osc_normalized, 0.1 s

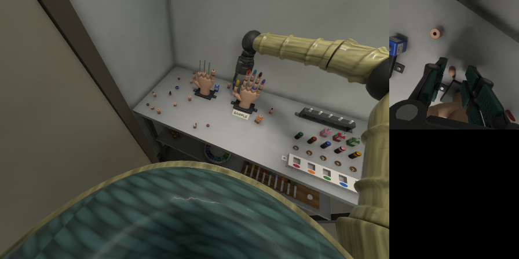R 836 69 830, -9 -2 -100, 18 -98 0, 36. Camera 115 29 1367, 51 23 -83, 41 -91 0

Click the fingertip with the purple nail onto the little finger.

[0.000, 0.001, -0.038, 0.001, 0.000, 0.015, 0.36]
